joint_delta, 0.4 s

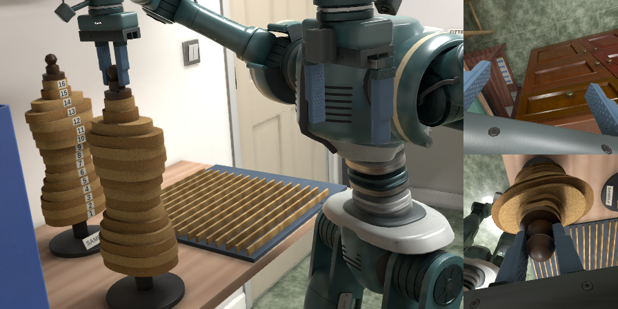R joints 127 42 -99 91 118 -105 -160, 441 -206 470, -1 0 -100, 51 -86 0, 29. L joints -2 120 32 114 -50 100 -143, 316 328 468, 0 0 -100, 0 100 0, 110. Torso joints 490. Base. Camera 734 866 654, -42 -86 -31, -88 46 -8

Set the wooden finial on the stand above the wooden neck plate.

R501506500513501498508471 L501501501501502500502500 B500500500
